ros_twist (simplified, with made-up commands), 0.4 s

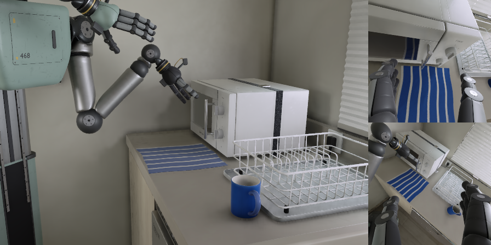R 470 53 462, 31 76 -57, 93 -11 35, 126, tips 0 -75 145, 23 74 147, 0 74 147, -23 74 147. L 460 460 242, 61 32 -72, 63 -75 20, 126, tips 0 76 145, 23 -74 147, 0 -74 147, -23 -74 147. Camera 1093 -803 466, -45 86 -23, 88 47 1

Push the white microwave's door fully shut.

right_twist: {linear: {x: -0.003, y: -0.004, z: 0.001}, angular: {x: 0.00, y: 0.00, z: 0.00}}
right_gripper: {position: 0.126}
right_thumb: {thumb_x: 0.000, thumb_y: 0.000, thumb_z: 0.000}
right_index: {index_x: 0.000, index_y: 0.000, index_z: 0.000}
right_middle: {middle_x: 0.000, middle_y: 0.000, middle_z: 0.000}
right_ring: {ring_x: 0.000, ring_y: 0.000, ring_z: 0.000}
left_twist: {linear: {x: -0.007, y: -0.004, z: 0.003}, angular: {x: 0.00, y: 0.00, z: 0.00}}
left_gripper: {position: 0.126}
left_thumb: {thumb_x: 0.000, thumb_y: 0.000, thumb_z: 0.000}
left_index: {index_x: 0.000, index_y: 0.000, index_z: 0.000}
left_middle: {middle_x: 0.000, middle_y: 0.000, middle_z: 0.000}
left_ring: {ring_x: 0.000, ring_y: 0.000, ring_z: 0.000}
